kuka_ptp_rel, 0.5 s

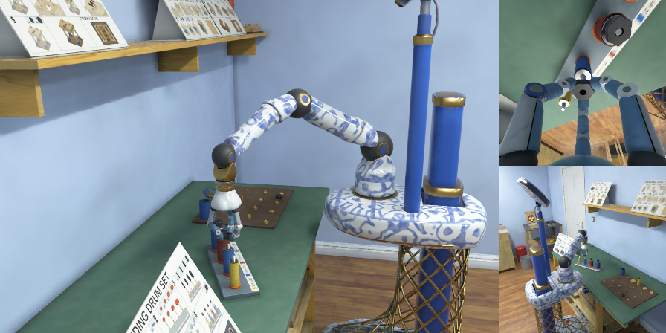R joints -26 54 30 69 -27 63 -152, 488 396 146, 0 0 -100, -87 -50 0, 23, tips 0 -19 145, 17 10 146, -17 11 145. Torso joints 533. Base. Camera 43 1728 772, 26 -93 -28, -97 -26 -3

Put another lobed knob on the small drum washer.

PTP_REL {A1 -0.75, A2 0.72, A3 -1.69, A4 0.20, A5 0.86, A6 -1.50, A7 -0.55}
GRIP(8.4)
